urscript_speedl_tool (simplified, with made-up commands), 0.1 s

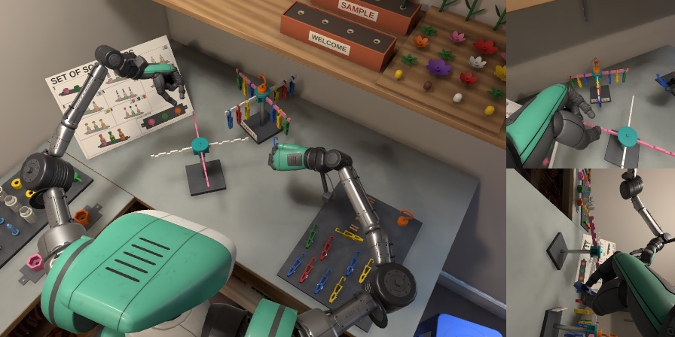R 65 988 736, -24 68 70, -97 -14 -20, 2, tips 16 35 124, 16 59 125, 7 45 63, -10 43 56, -22 42 51. L -219 857 854, 36 90 -27, -60 0 -80, 7, tips 15 -30 124, 16 -61 125, 6 -44 74, -10 -40 66, -21 -39 59. Base. Camera 1181, 0 82 58, 100 0 0

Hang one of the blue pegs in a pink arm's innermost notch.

right: speedl(in_tool([-0.157, 0.211, 0.089, -0.38, -0.51, -0.66]), a=5)
right: rq_move(254)
right: set_thumb([0.000, 0.000, 0.000])
right: set_index([0.000, 0.000, 0.000])
right: set_middle([0.000, 0.000, 0.000])
right: set_ring([0.000, 0.000, 0.000])
right: set_little([0.000, 0.000, 0.000])
left: speedl(in_tool([0.138, -0.081, 0.017, -0.16, 0.27, 0.63]), a=5)
left: rq_move(232)
left: set_thumb([0.000, 0.018, 0.010])
left: set_index([0.000, -0.030, 0.009])
left: set_middle([0.000, 0.000, 0.000])
left: set_ring([0.001, 0.004, 0.010])
left: set_little([0.000, 0.000, 0.000])
set_base([0.000, 0.000, 0.00])
